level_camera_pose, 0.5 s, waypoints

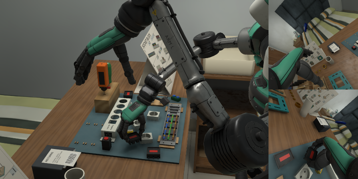R -27 711 1006, -1 100 0, -89 -1 -46, 44, tips 15 17 124, 24 76 125, 7 76 125, -10 42 57, -22 42 52. L -74 313 677, 0 100 1, 98 0 -20, 96, tips 15 12 123, 21 -106 124, 4 -106 125, -13 -107 122, -28 -104 102. Base. Camera 775, -1 45 89, 100 3 0
R493678501499600500411499454044t500500500i500500500m500500500r500500500l500500500 L482578419500600501598500480096t500500500i500500500m500500500r500500500l500500500 B500500500

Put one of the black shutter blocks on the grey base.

R514673524500600500401500486030t502529493i498484497m499485496r499501499l500500499 L482578419500600501598501480096
